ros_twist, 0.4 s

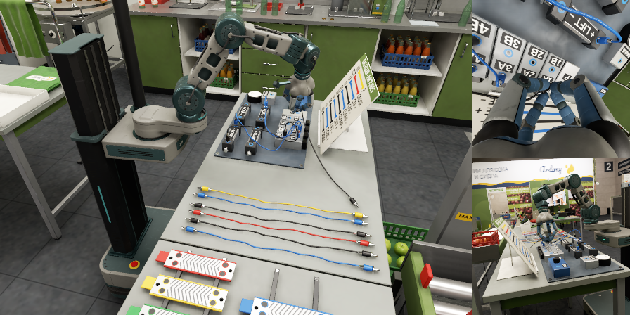R 607 193 964, -4 31 -95, 39 88 26, 9, tips 0 -17 156, 10 0 153, 0 10 153, -20 0 156. Base. Camera 572 -1043 1584, -14 80 -59, 99 17 -1

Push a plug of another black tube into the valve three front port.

twist: {linear: {x: -0.025, y: -0.040, z: 0.033}, angular: {x: -0.89, y: -0.39, z: 0.17}}
gripper: {position: 0.000}
thumb: {thumb_x: 0.000, thumb_y: 0.000, thumb_z: 0.000}
index: {index_x: -0.004, index_y: 0.000, index_z: -0.001}
middle: {middle_x: 0.000, middle_y: 0.000, middle_z: 0.000}
ring: {ring_x: 0.003, ring_y: 0.000, ring_z: 0.000}
cmd_vel: {linear: {x: 0.000, y: 0.000}, angular: {z: 0.000}}
